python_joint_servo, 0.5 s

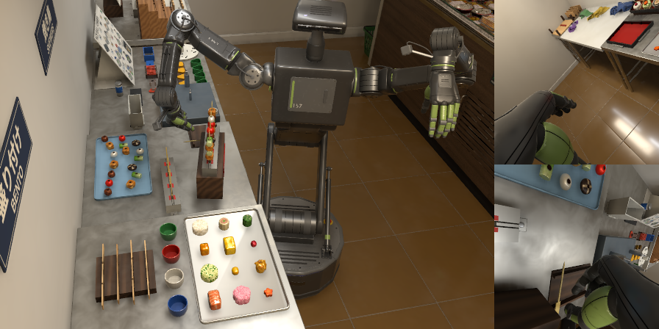R joints 25 125 -52 119 119 -90 107, 136 -449 114, -24 68 -69, -57 -67 -47, 6, tips 15 32 124, 15 62 125, 6 44 74, -10 40 66, -21 39 59. L joints 132 51 -87 85 93 -97 34, 481 290 431, 0 0 -100, -100 0 0, 96, tips 15 12 123, 21 -106 124, 4 -106 125, -13 -107 122, -28 -104 102. Torso joints 343. Base. Camera 1628 -174 1161, -78 -3 -63, -6 100 3
right.servo_j([0.439, 2.179, -0.915, 2.074, 2.069, -1.571, 1.861])
right.gripper.move(0.006)
right.move_thumb(0.015, 0.032, 0.124)
right.move_index(0.015, 0.062, 0.125)
right.move_middle(0.006, 0.044, 0.074)
right.move_ring(-0.010, 0.040, 0.066)
right.move_little(-0.021, 0.039, 0.059)
left.servo_j([2.300, 0.893, -1.511, 1.489, 1.615, -1.700, 0.602])
left.gripper.move(0.096)
left.move_thumb(0.015, 0.012, 0.123)
left.move_index(0.021, -0.106, 0.124)
left.move_middle(0.004, -0.106, 0.125)
left.move_ring(-0.013, -0.107, 0.122)
left.move_little(-0.028, -0.104, 0.102)
torso.move(0.343)
base.move(0.000, 0.000, 0.000)

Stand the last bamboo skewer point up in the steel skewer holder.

right.servo_j([0.256, 2.094, -0.975, 2.022, 2.199, -1.652, 2.257])
right.move_thumb(0.015, 0.031, 0.124)
right.move_index(0.016, 0.063, 0.126)
right.move_middle(0.006, 0.044, 0.073)
right.move_little(-0.021, 0.039, 0.060)
left.servo_j([2.299, 0.894, -1.511, 1.491, 1.615, -1.699, 0.603])
